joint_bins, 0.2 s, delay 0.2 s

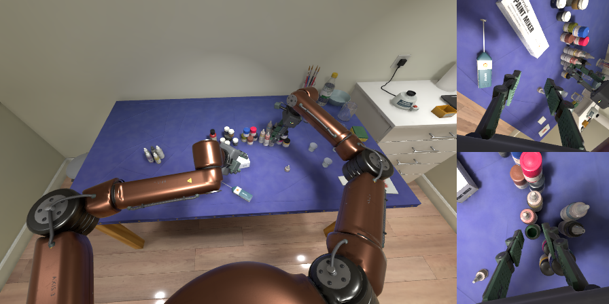R joints 59 75 -35 74 95 -87 132, 699 -534 71, 16 26 -95, 85 -53 0, 40. L joints 101 27 -72 110 68 -61 -44, 560 -253 169, 25 -55 -80, 37 -71 60, 50. Torso joints 240. Camera 191 -32 781, 57 -26 -78, -41 -91 0

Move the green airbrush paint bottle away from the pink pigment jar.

128 128 128 128 128 128 128 73 128 128 128 128 128 128 128 92 128
